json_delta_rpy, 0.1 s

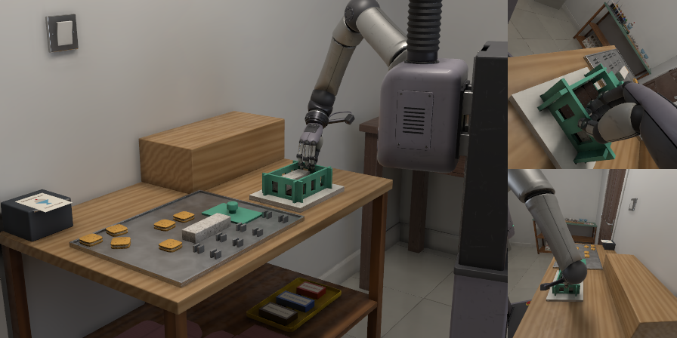R 376 -307 866, -1 10 -99, 5 99 10, 0, tips 14 35 103, 18 49 105, 5 46 103, -10 59 103. Base. Camera -175 1415 1421, 37 -88 -30, -92 -38 -1

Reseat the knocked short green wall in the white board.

{"arm": {"thumb": {"thumb_x": 0.5, "thumb_y": -5.3, "thumb_z": 2.9}, "index": {"index_x": 0.3, "index_y": 2.3, "index_z": 0.8}, "middle": {"middle_x": 0.2, "middle_y": 2.3, "middle_z": 1.0}}}
